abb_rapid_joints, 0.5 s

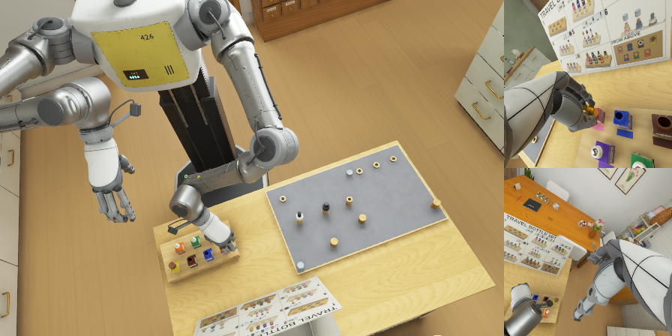R joints 99 42 -65 104 -109 94 -98, 562 10 548, 0 0 -100, 100 0 0, 104, tips 9 -10 133, 25 112 135, 7 113 135, -11 113 131. L joints 64 31 -107 103 39 -91 157, 554 132 86, 0 -1 -100, -60 -80 0, 19, tips 15 -32 135, 26 -67 136, 7 -67 136, -11 -44 71. Torso joints 877. Base. Camera 951 365 1253, -51 -9 -86, 5 99 -13
T_ROB_R: MoveAbsJ [99.4,41.8,-65.1,104.2,-109.0,93.9,-98.4], vmax, fine, tool0;
T_ROB_R: g_MoveTo 103.7;
T_ROB_R: Set_thumb [8.8,-10.0,133.1];
T_ROB_R: Set_index [24.9,112.2,134.9];
T_ROB_R: Set_middle [6.5,112.7,135.3];
T_ROB_R: Set_ring [-11.4,113.1,131.4];
T_ROB_L: MoveAbsJ [63.7,31.1,-107.3,103.3,38.9,-91.1,156.6], vmax, fine, tool0;
T_ROB_L: g_MoveTo 19.2;
T_ROB_L: Set_thumb [15.4,-31.8,134.9];
T_ROB_L: Set_index [26.1,-67.4,135.9];
T_ROB_L: Set_middle [7.0,-67.0,135.9];
T_ROB_L: Set_ring [-10.7,-43.8,71.2];
Set_torso [877.2];
Set_base [0.0,0.0,0.0];

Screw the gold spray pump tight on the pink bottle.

T_ROB_R: MoveAbsJ [99.3,41.7,-65.2,104.2,-109.1,93.9,-98.3], vmax, fine, tool0;
T_ROB_L: MoveAbsJ [65.9,33.2,-113.3,105.8,30.9,-84.2,150.0], vmax, fine, tool0;
T_ROB_L: g_MoveTo 2.0;
T_ROB_L: Set_thumb [17.4,-46.0,130.6];
T_ROB_L: Set_index [24.9,-61.2,133.2];
T_ROB_L: Set_middle [6.1,-61.6,133.2];
T_ROB_L: Set_ring [-10.7,-43.8,66.6];
